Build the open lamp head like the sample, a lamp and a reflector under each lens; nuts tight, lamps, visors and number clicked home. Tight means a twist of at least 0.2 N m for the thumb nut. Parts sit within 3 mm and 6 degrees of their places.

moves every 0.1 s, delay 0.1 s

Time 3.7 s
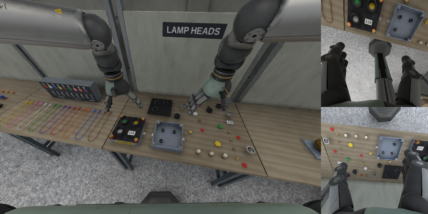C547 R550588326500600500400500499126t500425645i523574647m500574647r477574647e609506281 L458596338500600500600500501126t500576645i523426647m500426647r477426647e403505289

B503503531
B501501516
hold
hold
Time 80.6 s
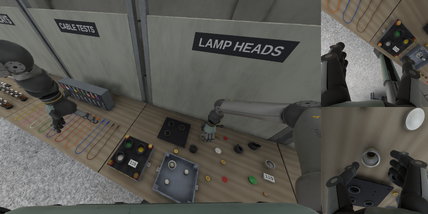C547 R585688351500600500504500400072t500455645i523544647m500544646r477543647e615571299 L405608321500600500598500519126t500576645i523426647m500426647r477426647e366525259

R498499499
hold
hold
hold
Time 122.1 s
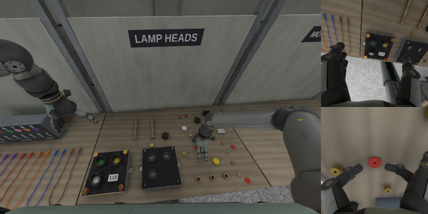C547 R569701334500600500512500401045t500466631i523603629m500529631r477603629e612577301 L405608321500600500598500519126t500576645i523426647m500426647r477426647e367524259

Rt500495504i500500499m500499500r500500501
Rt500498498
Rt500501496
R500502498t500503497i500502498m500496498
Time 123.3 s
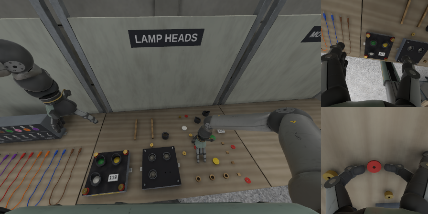C547 R569706334500600500512500401039t500471628i523602629m500528630r477601631e610580301 L405608321500600500598500519126t500576645i523426647m500426647r477426647e367524260

Ri500501499r500503497
Rt500502501m500499501r500502498
Rt500505501m500496501
hold
Rm500495500
Rt500503500m500495500
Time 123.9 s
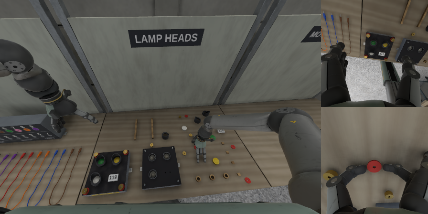C547 R569706334500600500512500401032t500475629i523603629m500524630r477600631e610580301 L405608321500600500598500519126t500576645i523426647m500426647r477426647e367524260

Rm500495500
Rt500502500m500496500
Rt500503500m500496500
Rm500496501
Rt500499500m500499500
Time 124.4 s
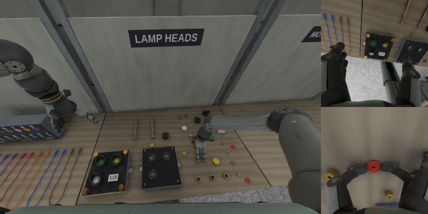C547 R569706334500600500512500401025t500476628i523603629m500519630r477600631e610580301 L405608321500600500598500519126t500576645i523426647m500426647r477426647e367524259

Rt500501499i500496503m500496498r500500499
R501502498t500502499i500494505r500497503
Rt500504499i500494505m500495498r500495504
R501500498i500494505r500494505
R501498499i500494505r500493505
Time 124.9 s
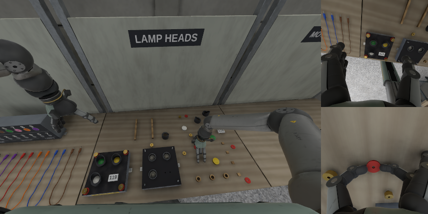C547 R569706334500600499512500401024t500476628i523599632m500518629r477599633e610580301 L405608321500600500598500519126t500576645i523426647m500426647r477426647e367524260

R501495499i500494505r500494505
R500492499i500493505r500495504
R500490499i500493505r500494504
R501487499m500495498r500497502
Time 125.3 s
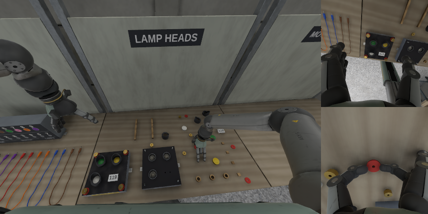C547 R569704333500600499512499401023t500477628i523593637m500518630r477594637e611579301 L405608321500600500598500519126t500576645i523426647m500426647r477426647e367524259

R500478499i500495503
R497469497t500504499i500497501r500498501
R484469489
R470475480i500497501r500498501
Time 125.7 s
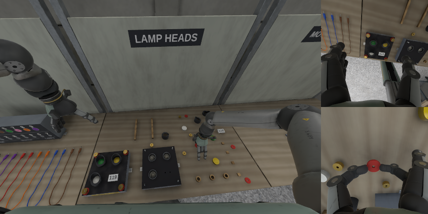C547 R568695333500600500512500401023t500477629i523587641m500518630r477590639e614574300 L405608321500600500598500519126t500576645i523426647m500426647r477426647e367524259

R460482473i500496502r500497502e487496511
R456487471e479501515
R456491470e476504516
R455492470e471506517
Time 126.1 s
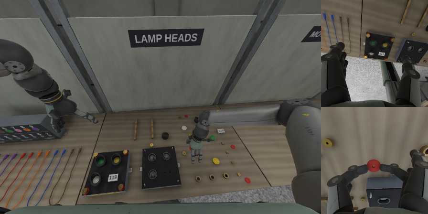C547 R552687323500600500512500401023t500477629i523583642m500518630r477586641e610572303 L405608321500600500598500519126t500576645i523426647m500426647r477426647e367524260

R456491470
R455491470
R456492470
R455491469500499500500
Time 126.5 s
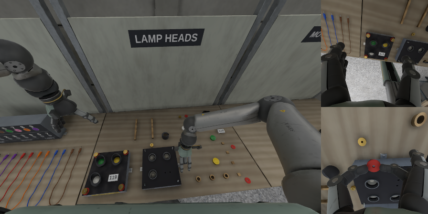C547 R533683310500600500512500401023t500477629i523582643m500518630r477585642e597575310 L405608321500600500598500519126t500576645i523426647m500426647r477426647e367524259

R456491470
R456491470e450504512
R455491470e443496511
R456491471e441492508
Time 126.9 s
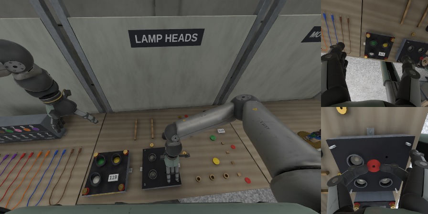C547 R510679296500600500512500401023t500477629i523582643m500518630r477585642e570577318 L405608321500600500598500519126t500576645i523426647m500426647r477426647e367524259

R456491470e439488504
R456491470e439488499
R456492471e443495493
R458494472e449501489
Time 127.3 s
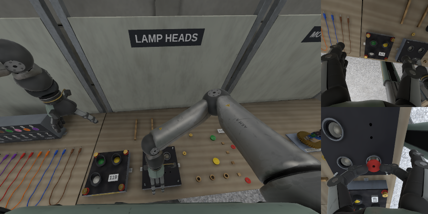C547 R493676285500600500512500401023t500477629i523582643m500518630r477585642e550573318 L405608321500600500598500519126t500576645i523426647m500426647r477426647e367524260

R465503475e457509486
R472513480
R486521489
R497523497501500501500e497521493
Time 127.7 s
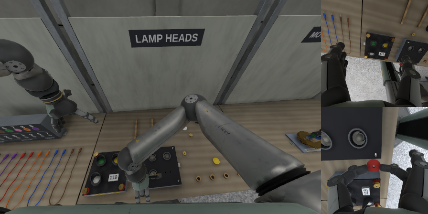C547 R477677274500600499512499401023t500477629i523582643m500518630r477585642e531577313 L406608321500600500598500519126t500576645i523426647m500426647r477426647e368524260

R502515500e503517496
R502504499
R501500499
hold
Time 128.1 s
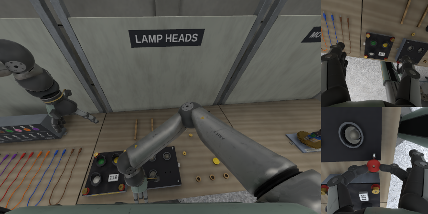C547 R475684274499600500512500401023t500477629i523582643m500518630r477585642e530583311 L406608321500600500598500519126t500576645i523426647m500426647r477426647e367524260

R501500499
R505501499
R509503499
R509503499
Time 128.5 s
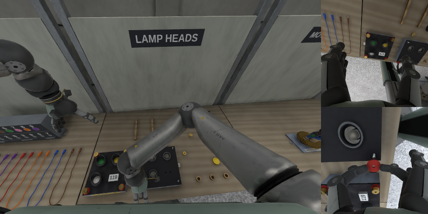C547 R476685274500600500512500401023t500477629i523582643m500518630r477585642e531583312 L406608321500600500598500519126t500576645i523426647m500426647r477426647e368524260

R507502499
R505501499
hold
R501500499
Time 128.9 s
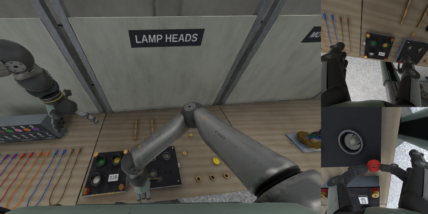C547 R479686274499600500512500401023t500477629i523582643m500518630r477585642e533584312 L406608321500600500598500519126t500576645i523426647m500426647r477426647e367524260

hold
hold
hold
R502500499
R502501500
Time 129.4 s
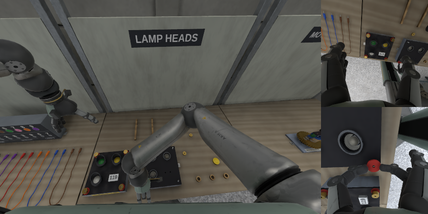C547 R479686274499600500512500401023t500477629i523582643m500518630r477585642e533584312 L406608321500600500598500519126t500576645i523426647m500426647r477426647e367524260

R502502500
R501503499
R501506499
R501509499
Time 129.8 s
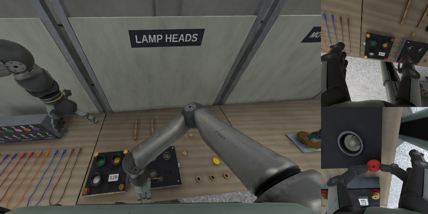C547 R479687274499600500512500401023t500477629i523582643m500518630r477585642e533585312 L406608321500600500598500519126t500576645i523426647m500426647r477426647e367524260

R501509499
R501506498
R501503499
hold
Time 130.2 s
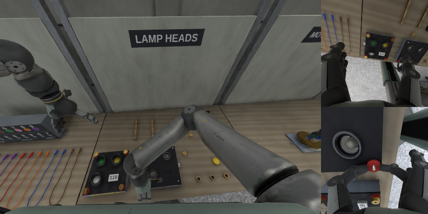C547 R479691274499600500512500401023t500477629i523582643m500518630r477585642e533587311 L406608321500600500598500519126t500576645i523426647m500426647r477426647e367524260

hold
Rt500503498m500496499
Rt500501500m500499500
Rt500499500m500501500
hold
Rt500498500m500501500
Rt500498500m500502500
Rt500496500m500504500
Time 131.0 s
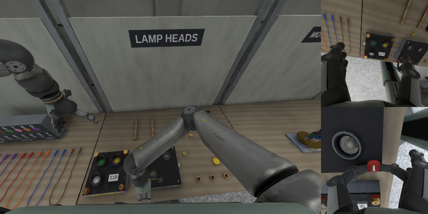C547 R479691274499600500512500401026t500476629i523582643m500519630r477585642e533587311 L406608321500600500598500519126t500576645i523426647m500426647r477426647e367524260

Rt500494500i500507496m500508500r500506496
Rt500494500i500512493m500508500r500510493
Ri500516490r500511493
Ri500513491r500511492
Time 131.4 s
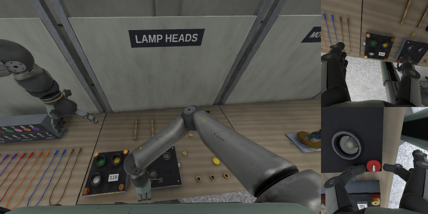C547 R479691274499600500512500401038t500471629i523590638m500527630r477592638e533587311 L406608321500600500598500519126t500576645i523426647m500426647r477426647e367524260

Ri500508493r500508493
Ri500504496r500504496
Ri500504497r500504496
R501497499i500502498r500502498
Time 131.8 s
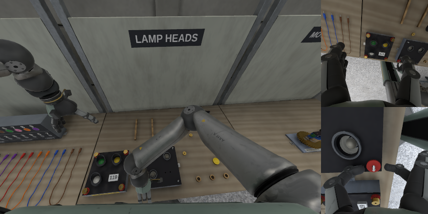C547 R479691274499600500512500401041t500469629i523599633m500528630r477598633e533587311 L406608321500600500598500519126t500576645i523426647m500426647r477426647e367524260

R501489499i500504496
R504482499500501500500i500502498
R518481500500503500500r500502498
R535485500500505500500
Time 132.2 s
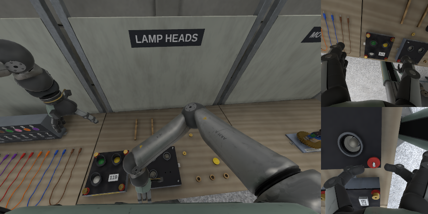C547 R482685274500600500510500401041t500469629i523602629m500528630r477596634e536584313 L406608321500600500598500519126t500576645i523426647m500426647r477426647e368524260

R547493501500507500500
R553501501500508500500r500504497
R555504501499509500500
R555504501499509500500e551496503
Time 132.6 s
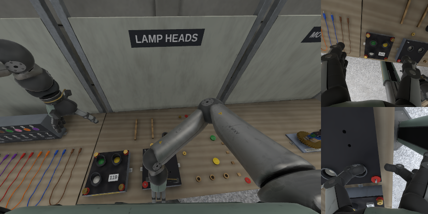C547 R501684275499600500500500400041t500469629i523602629m500528630r477596635e550583316 L406608321500600500598500519126t500576645i523426647m500426647r477426647e367524260

R556504501500508499500r500504496
R554504501500508500500r500504496
R554505501500508500500
R554505501500509500500e575506477
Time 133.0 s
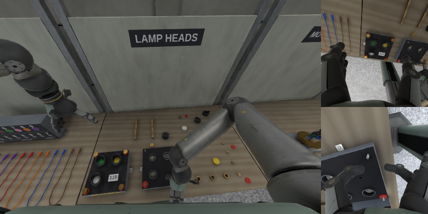C547 R524686276499600500487500401041t500469629i523602629m500528630r477598633e574581316 L405608321500600500598500519126t500576645i523426647m500426647r477426647e367524260

R555504501500509500500e585511462
R556505500500508500500e582505454
R554505501500508500500e574498447
R554505501500509500500
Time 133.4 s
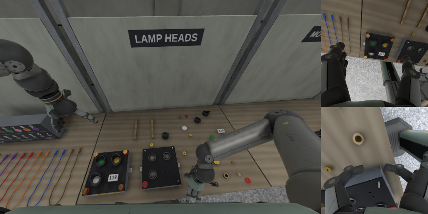C547 R548688277499600500475500403041t500469629i523602629m500528630r477598633e607584302 L405608321500600500598500519126t500576645i523426647m500426647r477426647e366524259

R555504502500509500500
R554505502500509500500e549485437
R554505502500508500500
R555505501500508500500
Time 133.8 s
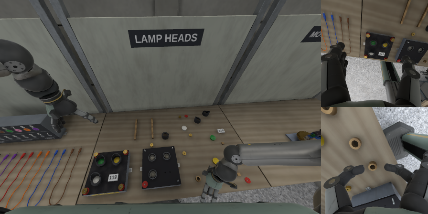C547 R571691278500600499462499407041t500469629i523602629m500528630r477598633e633579276 L405608321500600500598500519126t500576645i523426647m500426647r477426647e367524260

R555505502501509500500
R554505502501509500500
R553504502500508500500
R552504502500508500500
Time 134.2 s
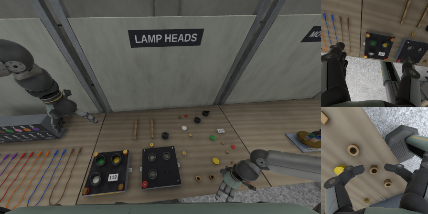C547 R595693279499600500451500413041t500469629i523602629m500528630r477598633e644570253 L405608321500600500598500519126t500576645i523426647m500426647r477426647e366524260

R554505502500509499500
R554505502500509499500
R554505502500509500500
R553505501500508500500
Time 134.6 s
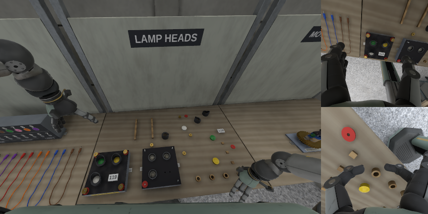C547 R622695280499600500438499421041t500469629i523602629m500528630r477598633e646565239 L405608321500600500598500519126t500576645i523426647m500426647r477426647e366524260

R547506501500507500500
R538508501501506500500
R523511501501504499500
R507513499
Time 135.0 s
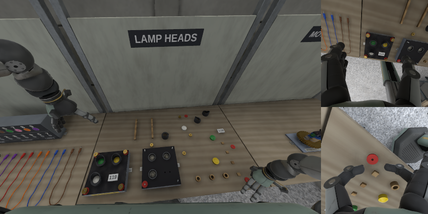C547 R638698281499600500432500427041t500469629i523602629m500528630r477598633e646564238 L405608321500600500598500519126t500576645i523426647m500426647r477426647e366524260

R499509499
R499503499500500500500
hold
hold
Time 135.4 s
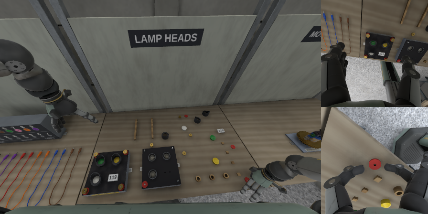C547 R639702281499600500432500427041t500469629i523602629m500528630r477598633e646566240 L405608321500600500598500519126t500576645i523426647m500426647r477426647e366524260

R499499499
hold
R498499500
R498498500
hold
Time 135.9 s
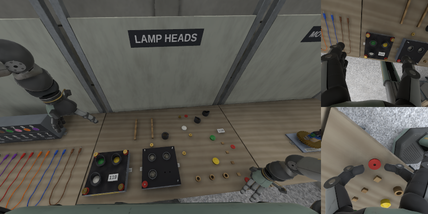C547 R638702281499600500432500427041t500469629i523602629m500528630r477598633e646566240 L405608321500600500598500519126t500576645i523426647m500426647r477426647e366524260

R499499499
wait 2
R498500500
R497501500
R498503500
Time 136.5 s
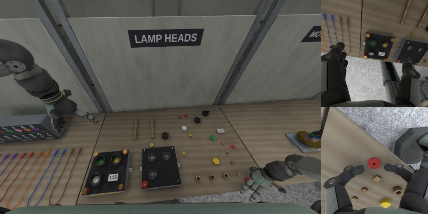C547 R638702281499600500432500427041t500469629i523602629m500528630r477598633e646566241 L405608321500600500598500519126t500576645i523426647m500426647r477426647e366524260

R498506500
R499508500
R500509499
R500507499
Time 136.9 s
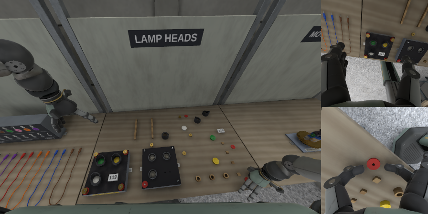C547 R637705282500600500432500427041t500469629i523602629m500528630r477598633e645568244 L405608321500600500598500519126t500576645i523426647m500426647r477426647e366524260

R499504499
R499502499
Rt500501501m500500501
Rt500501501r500502498
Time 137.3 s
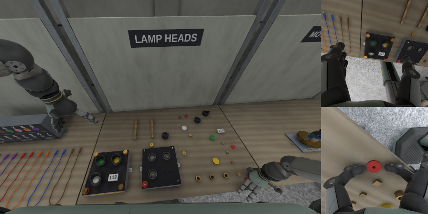C547 R638706282500600500432500427041t500469628i523602629m500528630r477599633e646569244 L405608321500600500598500519126t500576645i523426647m500426647r477426647e367524260

Rr500503497
Rt500502501m500499501r500505496
Rt500505501m500496501
Rr500504496
Rm500496501
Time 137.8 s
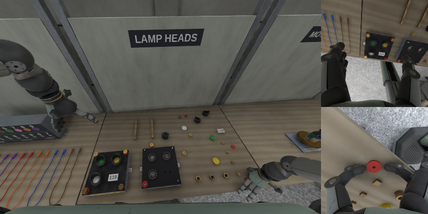C547 R638706282500600500432500427036t500472628i523602629m500526630r477601631e646569244 L405608321500600500598500519126t500576645i523426647m500426647r477426647e367524260

Rt500503501m500496501
Rm500496501
Rt500503500m500495500
Rt500503500m500495500
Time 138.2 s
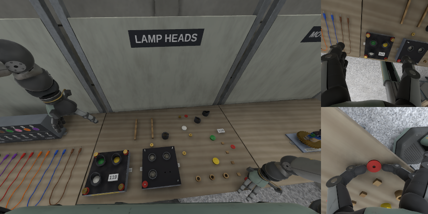C547 R638706282500600500432500427030t500474629i523602629m500522630r477599632e646569244 L405608321500600500598500519126t500576645i523426647m500426647r477426647e367524260

Rt500503500m500495500
Rt500503501m500496501
Rt500499500m500500501
Rt500501500i500498502m500497499r500502498
Rt500502499i500494505m500496498r500499501
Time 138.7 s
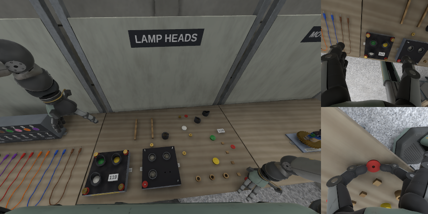C547 R637706282500600500432500427026t500475628i523602629m500518630r477599633e646569244 L405608321500600500598500519126t500576645i523426647m500426647r477426647e367524260

R500500499t500504499m500495498r500496503
R500498499i500494505r500495504
R500495499i500494505r500495504
R500492499i500493505m500495499r500496503
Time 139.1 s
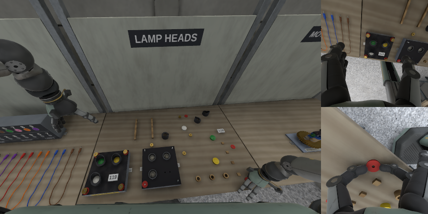C547 R637705281499600500432499427023t500476628i523596635m500517630r477595636e646568243 L405608321500600500598500519126t500576645i523426647m500426647r477426647e366524260

R500490499
R499488499
R498480500t500504499i500495503m500495498r500498501
R493473502
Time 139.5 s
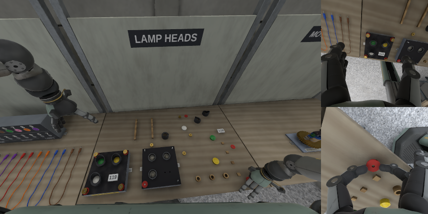C547 R637699281499600500432500427023t500476629i523589639m500517631r477592638e646565239 L405608321500600500598500519126t500576645i523426647m500426647r477426647e366524260

R476477505i500495503m500494498r500497502
R459484509i500496502r500496502
R451490513
R448493513
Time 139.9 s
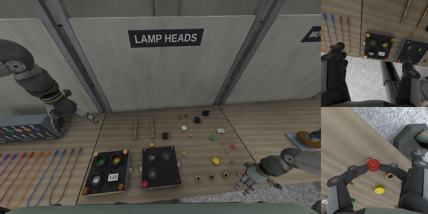C546 R625692285499600500432500427023t500477629i523584642m500517631r477588640e646564238 L405608321500600500598500519126t500576645i523426647m500426647r477426647e366524261

R448494512i500498501m500494497r500496502
R448493512
R449493511e490512538
R449493511e487511543
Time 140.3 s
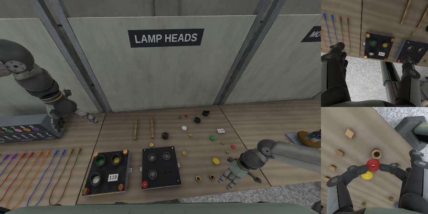C547 R602690291500600500432500427023t500477629i523582643m500517631r477584642e645569249 L405608321500600500598500519126t500576645i523426647m500426647r477426647e366524260

R450493513
R450493512
R449493512
R450494512
